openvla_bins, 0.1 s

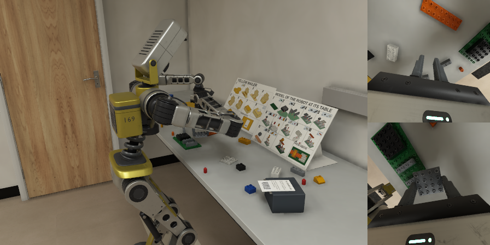R 91 57 1608, 2 87 50, 100 -6 7, 63. L 95 -60 1853, 3 94 33, -69 26 -68, 24. Base. Camera 644, -4 -95 -32

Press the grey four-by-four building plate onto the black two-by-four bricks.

116 124 142 128 119 124 122 128 128 128 128 128 128 56 128 128 128
